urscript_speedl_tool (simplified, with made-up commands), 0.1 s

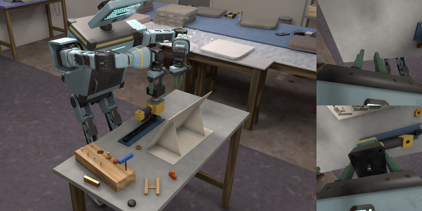R 2 827 1695, -1 100 -1, -59 -1 -81, 80. L 142 896 1927, 1 100 0, -82 0 -58, 29. Base. Camera 1042, 1 48 88, 100 -2 0

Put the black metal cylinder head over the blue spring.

right: speedl(in_tool([-0.009, -0.001, 0.035, 0.09, 0.00, -0.09]), a=5)
right: rq_move(88)
left: speedl(in_tool([0.000, 0.000, 0.000, 0.00, 0.00, 0.00]), a=5)
left: rq_move(187)
set_base([0.000, 0.000, 0.00])
